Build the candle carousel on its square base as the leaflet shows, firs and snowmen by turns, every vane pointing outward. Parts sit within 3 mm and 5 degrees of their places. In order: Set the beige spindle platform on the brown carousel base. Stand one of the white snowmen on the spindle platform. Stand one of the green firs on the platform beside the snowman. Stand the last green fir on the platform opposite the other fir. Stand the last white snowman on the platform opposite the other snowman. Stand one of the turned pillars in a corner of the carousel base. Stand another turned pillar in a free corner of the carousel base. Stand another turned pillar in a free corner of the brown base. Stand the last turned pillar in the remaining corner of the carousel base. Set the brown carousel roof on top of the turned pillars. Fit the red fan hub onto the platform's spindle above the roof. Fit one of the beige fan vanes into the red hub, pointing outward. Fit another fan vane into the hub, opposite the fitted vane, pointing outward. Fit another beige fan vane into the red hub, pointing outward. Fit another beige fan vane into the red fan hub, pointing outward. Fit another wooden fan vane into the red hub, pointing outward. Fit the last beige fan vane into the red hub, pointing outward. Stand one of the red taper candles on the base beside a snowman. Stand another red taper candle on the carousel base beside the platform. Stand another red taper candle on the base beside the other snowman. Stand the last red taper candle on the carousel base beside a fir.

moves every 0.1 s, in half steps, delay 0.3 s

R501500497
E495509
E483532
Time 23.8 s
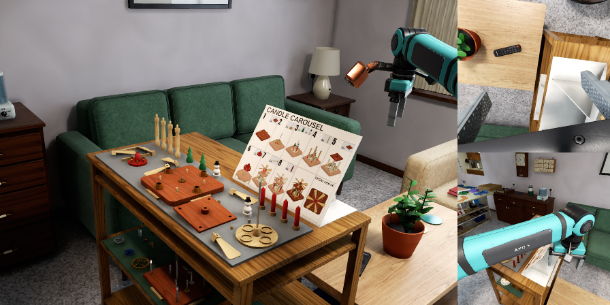C521 R629594570500600500448500415110

E466565
E447600
E433627
E425643
E424644
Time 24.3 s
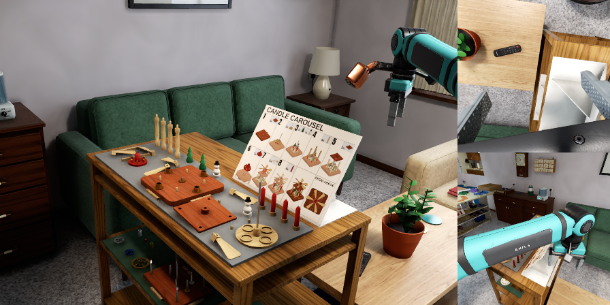C521 R629594570500600500448500415110

E431630
E446602
E466565
hold
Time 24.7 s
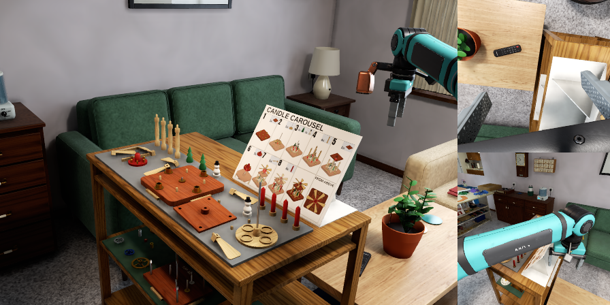C521 R629594570500600500448500415110

hold
hold
hold
hold
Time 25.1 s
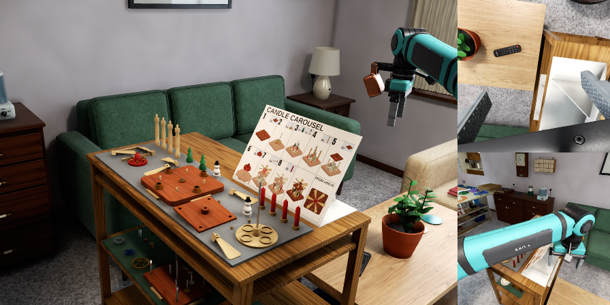C521 R629594570500600500448500415110

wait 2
B501503498
B503508493
B506515487
B508521482
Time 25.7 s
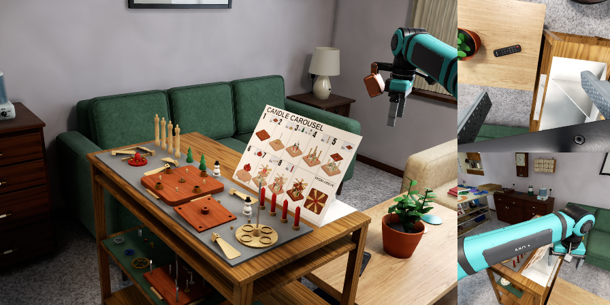C521 R629594570500600500448500415110

B510527477
B513533471
B516540466
B518545461
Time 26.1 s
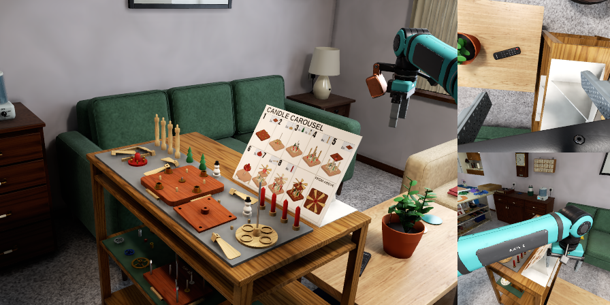C521 R630594567500600500445500417110

B520550457
B522554453
B525559450
B526562446
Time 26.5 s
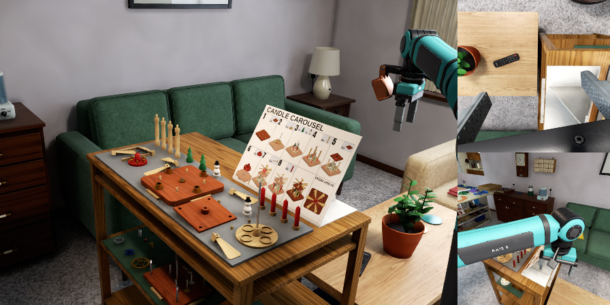C521 R631594557500600500437500423110

B528565443
B529568441
B530570439
B530571438
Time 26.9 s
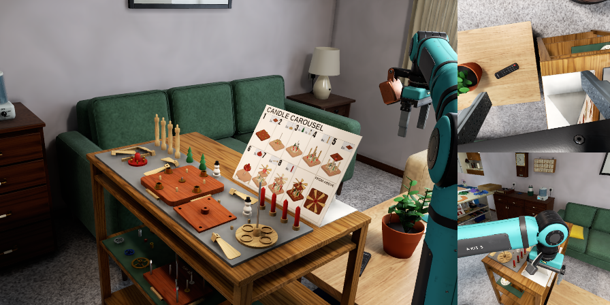C521 R632594542500600500426500432110

B531572437
B531573436
B531573436
B531572437
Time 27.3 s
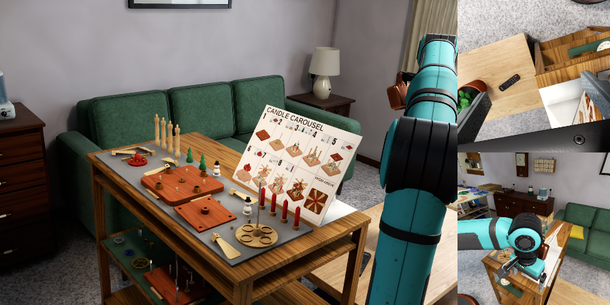C521 R629594525500600500416500446110

B530570439
B529568441
B528565443
B527563445
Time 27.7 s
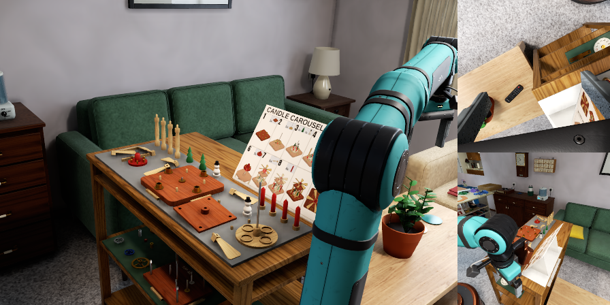C521 R624594508500600500408500462110

B525559448
B522555452
B520550457
B518546461
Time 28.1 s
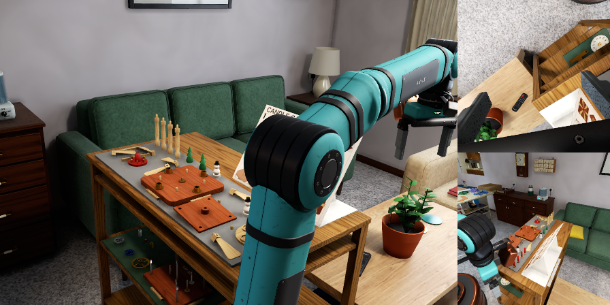C521 R617594494500600500403500477110

B517541465
B514535470
B511528475
B508522481
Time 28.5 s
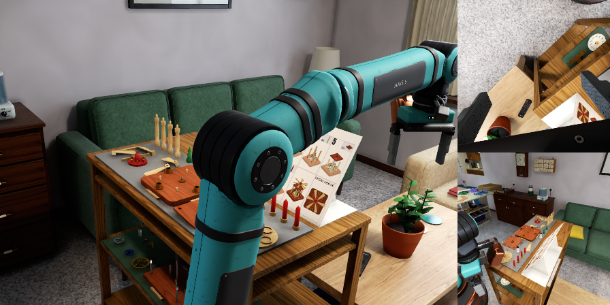C521 R610594484500600500401500489110

B506516486
B504510492
hold
B502504496
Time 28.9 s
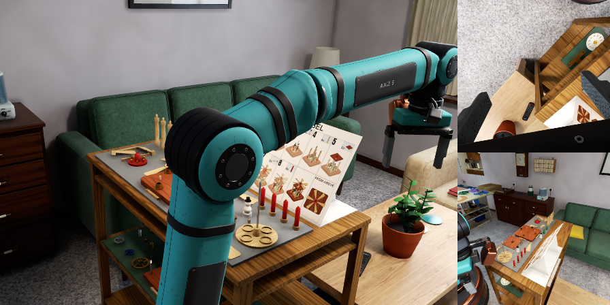C521 R605594479500600500400500495110

B504509492
B507517487
B510524483
B512529478
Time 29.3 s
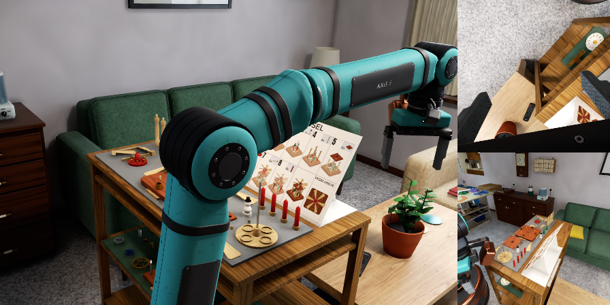C521 R605594478500600500400500497110

B515535473
B518540468
B520545464
B522550461
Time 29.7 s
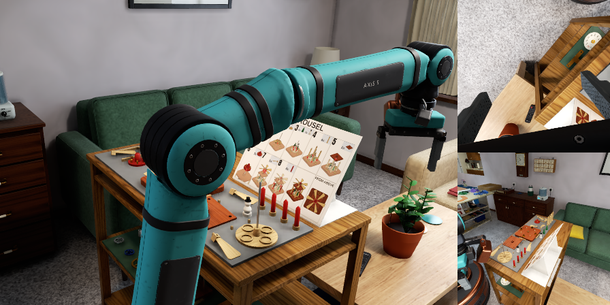C521 R599594475500600500400500502110

B524554458
B527558454
B529561451
B530565449
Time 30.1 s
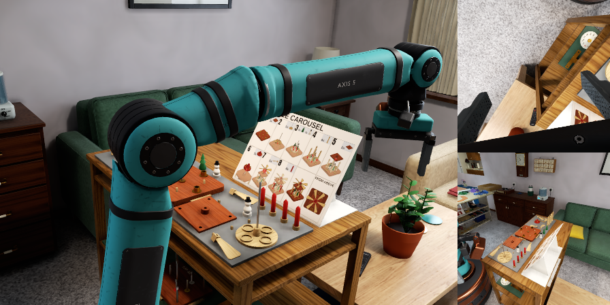C521 R590594470500600500401500512110

B531568447
B532569445
B533570444
B534571443
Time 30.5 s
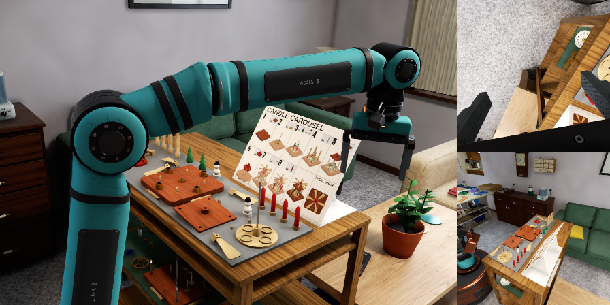C521 R577594465500600500403500526110

B534572443
B534572443
B533572444
B532570445
